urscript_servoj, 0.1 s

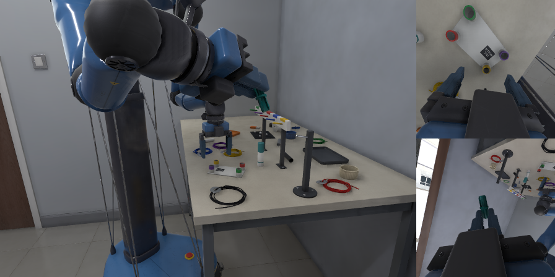R joints 15 44 66 76 -106 76, 664 -158 358, 7 95 -31, -88 -9 -47, 15. L joints -15 -26 128 0 -102 -13, 266 163 59, 0 -1 -100, -48 -88 1, 94. Torso joints 730. Base. Camera 905 -506 392, -68 67 -28, 71 71 -3
servoj([0.2637, 0.7620, 1.1499, 1.3230, -1.8499, 1.3222]) # right
rq_move(215) # right
servoj([-0.2661, -0.4539, 2.2374, 0.0065, -1.7805, -0.2294]) # left
rq_move(0) # left
set_torso([0.730])
set_base([0.000, 0.000, 0.0000])

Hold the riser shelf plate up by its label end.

rq_move(255) # right
servoj([-0.2812, -0.4343, 2.2388, 0.0026, -1.8041, -0.0562]) # left
